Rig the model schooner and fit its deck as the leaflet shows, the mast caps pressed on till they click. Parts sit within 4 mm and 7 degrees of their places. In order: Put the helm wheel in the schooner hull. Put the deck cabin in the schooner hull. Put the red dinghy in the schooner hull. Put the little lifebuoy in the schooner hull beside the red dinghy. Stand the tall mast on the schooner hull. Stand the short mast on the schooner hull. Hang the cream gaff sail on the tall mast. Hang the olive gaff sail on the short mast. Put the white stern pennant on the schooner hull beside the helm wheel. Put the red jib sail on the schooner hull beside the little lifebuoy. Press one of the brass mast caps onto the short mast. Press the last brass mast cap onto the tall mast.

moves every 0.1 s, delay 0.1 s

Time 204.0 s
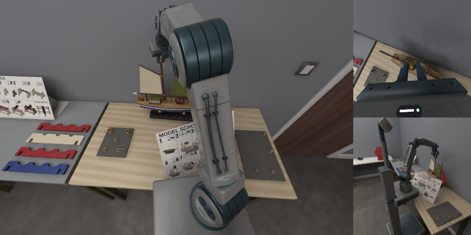C551 R475591417478586546592502539020e507528305 E493551

hold
hold
hold
hold
R502493496
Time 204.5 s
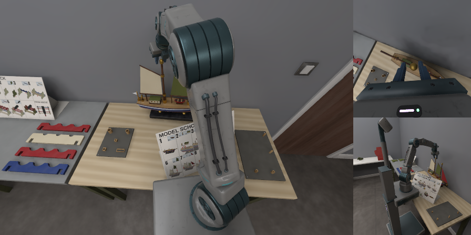C551 R475592417478586546592502539033e507528305 E493551

R504483492
R506470488
R506461486
R504453490
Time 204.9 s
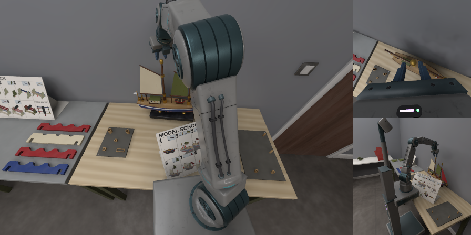C551 R477583413478586546592502539033e509526302 E493551

R502451495500500500540
R501459499500499500540
R500469500500500500540
R500483500499500500540
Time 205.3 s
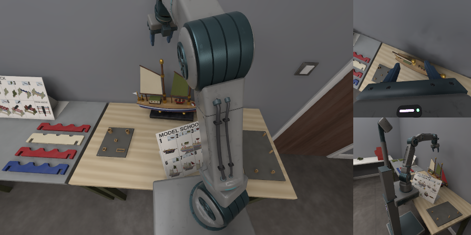C551 R478562411478586547592502540075e511524299 E493551

R499495500499500500535
hold
R500500500
hold
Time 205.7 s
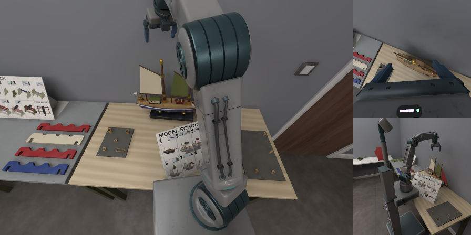C551 R478561411478586546592502540110e511524300 E493551

hold
R508502502501499500500
R518503504501497500500
R532505505501496501500
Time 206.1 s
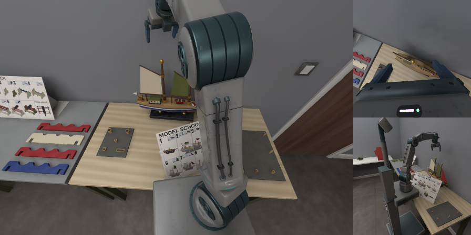C551 R482562412477586546591502542110e513524300 E493551

R542508505501495501500
R547509504502494501500
R550509503502493501500
R551510501502492501500
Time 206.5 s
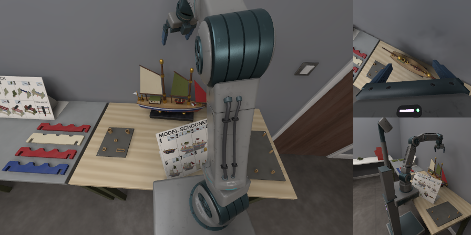C551 R501565414472584546587502549110e520523299 E493551

R552510499502492501500
R551509496502492501500
R550509494502492501500
R550510493502492501500
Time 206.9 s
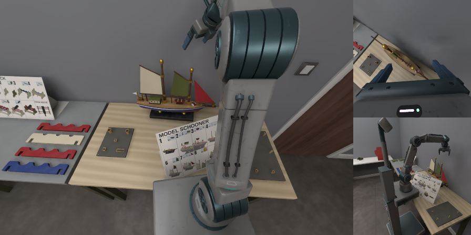C551 R523569412465582545580501560110e527522299 E493551

R550511491501492501500
R550511489501492501500
R549510487502492501500
R549510484502492501500
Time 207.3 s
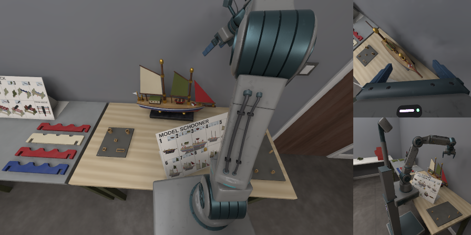C551 R544574408459580543573500569110e535523301 E493551

R548510482501492502500
R547510481501493502500
R545510481501494501500
R538509482501495501500
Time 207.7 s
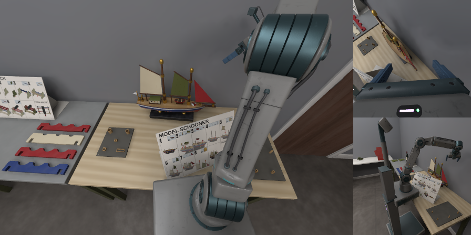C551 R562578401453579541566500575110e541525303 E493551

R530507484
R519505489500499500500
R510503494
R505501497
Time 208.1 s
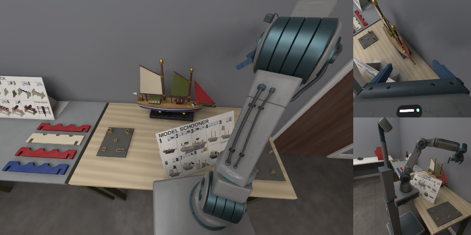C551 R574580395451578539563500578110e546526304 E493551

R503500499
R502500499
hold
hold
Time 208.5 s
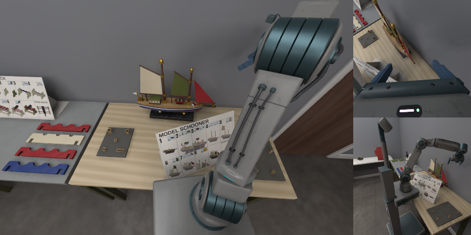C551 R575581394452578539563500578110e547526304 E493551

hold
hold
hold
hold
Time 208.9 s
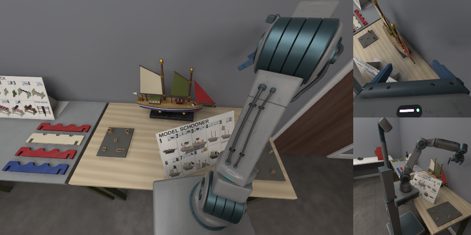C551 R575581394452578539563500578110e547526304 E493551

hold
hold
hold
hold
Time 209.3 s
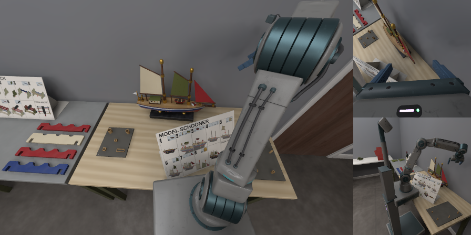C551 R575581394452578539563500578110e547526304 E493551

done
